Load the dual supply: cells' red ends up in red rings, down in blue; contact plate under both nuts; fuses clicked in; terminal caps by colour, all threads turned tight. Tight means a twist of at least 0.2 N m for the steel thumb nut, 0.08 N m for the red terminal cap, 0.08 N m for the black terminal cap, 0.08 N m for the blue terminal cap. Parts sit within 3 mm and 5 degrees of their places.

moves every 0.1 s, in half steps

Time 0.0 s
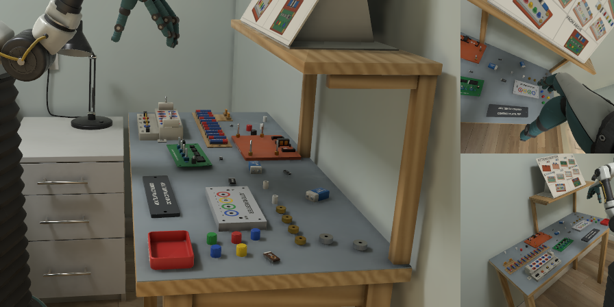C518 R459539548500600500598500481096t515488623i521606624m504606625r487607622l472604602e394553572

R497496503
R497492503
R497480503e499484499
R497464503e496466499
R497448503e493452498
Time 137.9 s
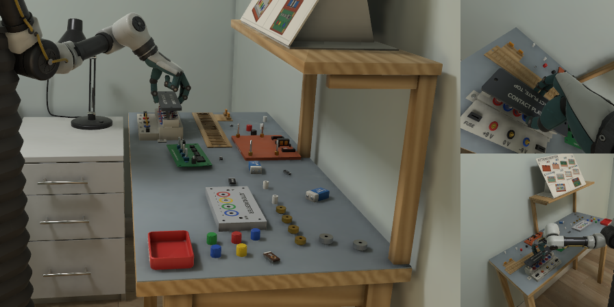C518 R460596668500600501598500518052t514514625i524581626m506581625r490543556l478541551e386559600

hold
hold
R497498500
R499500499501502501500
R499504499
R499506499
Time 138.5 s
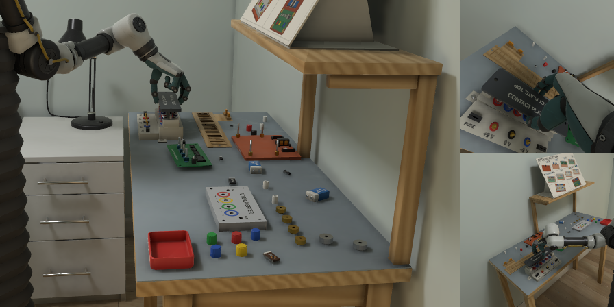C518 R460597668499600502599500517052t514514625i524581626m506581625r490543556l478541551e387559600

R497506500
R497504500
hold
hold
Rt501512498
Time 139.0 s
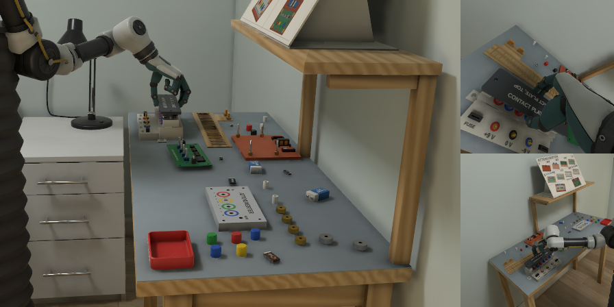C518 R460598668499600502599500517052t514514625i524581626m506581625r490543556l478541551e386559600

hold
R499498499
R499504499500500497500
R497510497500498497500
R496512499
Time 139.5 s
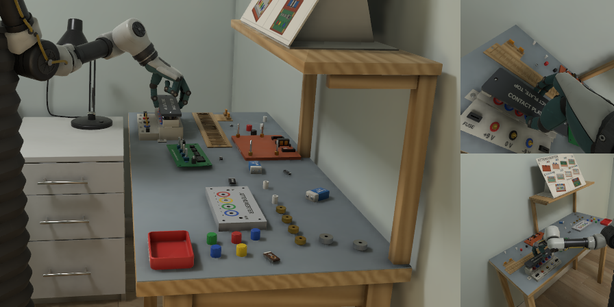C518 R460599668500600502599499517052t515514624i524581626m506581625r490543556l478541551e386559599

R497512500
R499508501
hold
R497498500
hold
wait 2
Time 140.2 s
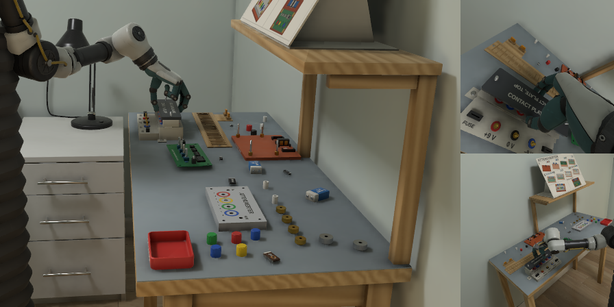C518 R460602668500600502598499518052t515514624i524581625m506581625r490543556l478541551e386559599

hold
Rt500509499i500497499m500495499
Rt500503500i500499500m500498500
Rt500499500i500501500m500501500
Rt500497500i500503500m500503500
Rt500495500i500505500m500505500
hold
Ri500501500m500502500r500499502l500499502
Rt500498500r500498506l501498505
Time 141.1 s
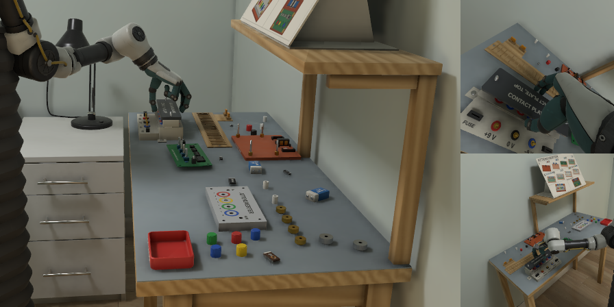C518 R460602668500600502598499518062t515509624i524586625m506586625r490542557l478541552e386559599

R499494499r500499504l500499504
R499488499r500497504
R499482499r500498504l500500502
R502472490500504500500
R509466475500508500500
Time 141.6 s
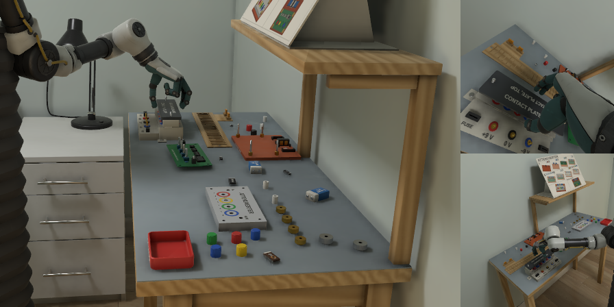C518 R460598667500600502599499516063t515508624i524586625m506586625r490539564l478540557e386559599

R530466436499514499500r500501501l500500502
R547470396499518499500r500501501
R558478375500520500500r500501501
R559484371499518501500r500500501l501500501
R558490372499518501500
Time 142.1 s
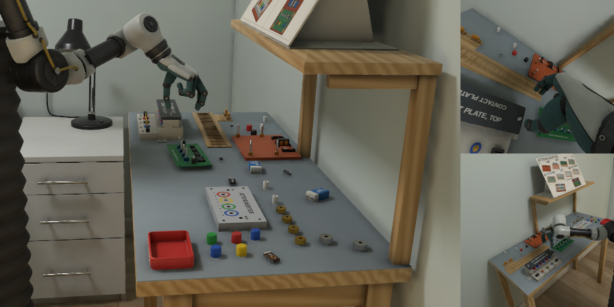C518 R474593639500600502600500500063t515508624i524586625m506586625r490540566l478540559e396563581

R555496375500520500500
R546504395499518499500
R537510420497516500500
R519510457
R506508483500506500500
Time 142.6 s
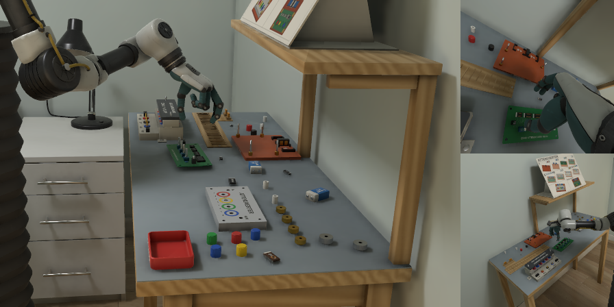C518 R483595617500600501599500488063t515508624i524586625m506586625r490540566l479540559e408560558

hold
hold
hold
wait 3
R499498501
R500498503
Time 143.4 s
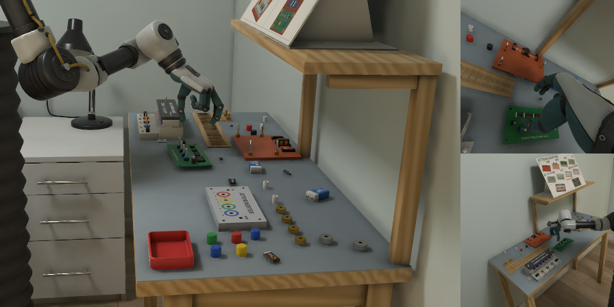C518 R484596617500600501599500487063t515508624i524586625m506586625r490540566l479540559e408560558

hold
hold
hold
B499498500
B498493500
B496486500
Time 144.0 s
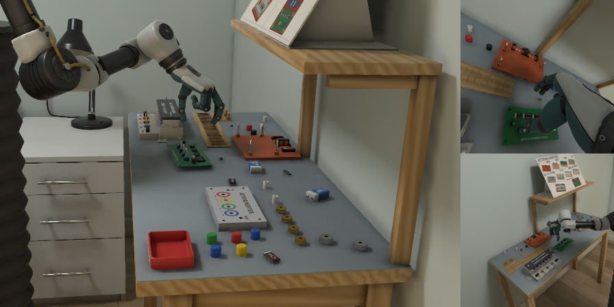C518 R485596617501600501599500487063t515508624i524586625m506586625r490540566l479540559e409560557

B493479500
B490471500
B489466500
B488462500
B487460500
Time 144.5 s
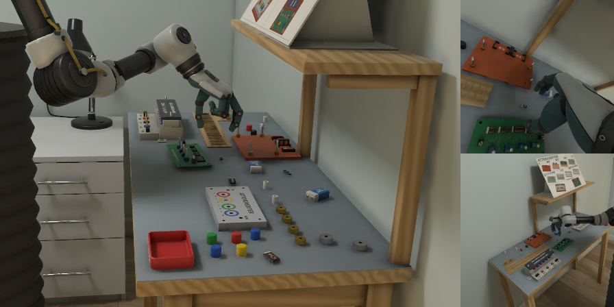C518 R497596603500600501599500487063t515508624i524586625m506586625r490540566l479540559e419560545

B486459500
B487460500
B487461500
B488465500
B490470500
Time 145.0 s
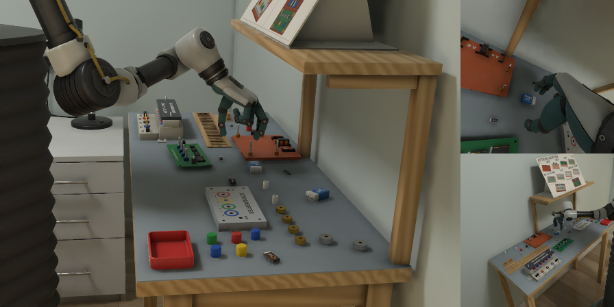C518 R511596587500600501599500487063t515508624i524586625m506586625r490540566l479540559e433560529

B492476500
B495483500
B497491500
hold
hold
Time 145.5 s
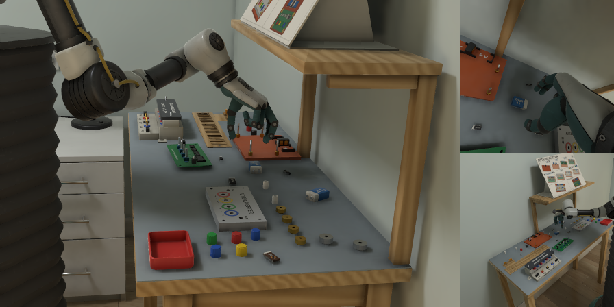C518 R515596582500600501599500487063t515508624i524586625m506586625r490540566l479540559e439560523

hold
hold
hold
hold
hold
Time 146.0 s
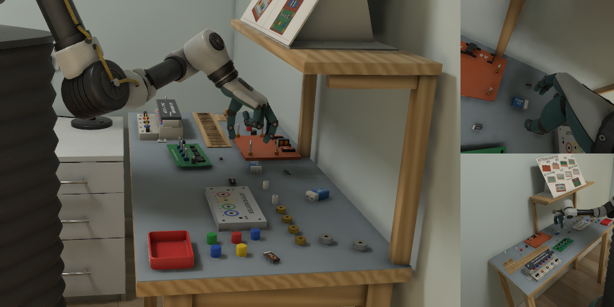C518 R515596582500600501599500487063t515508624i524586625m506586625r490540566l479540559e439560523

hold
R496496501
hold
Rt500506500i500494500m500494500
R500494500t500512500i500488500m500488500
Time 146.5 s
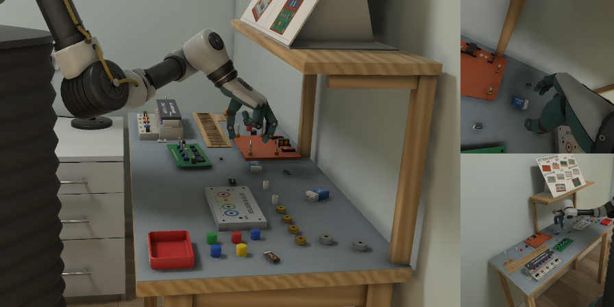C518 R515596583500600501599500487061t515509624i524584625m506585625r490540566l479540559e439560523

R504492493500502497500t500512500i500488500m500488500
R513490471502506493500t500511500i500493500m500490500
R524492441503512489500t500503500i500495500
R537498412505520485500t500503500m500497500
R547506393503526483500t500501500
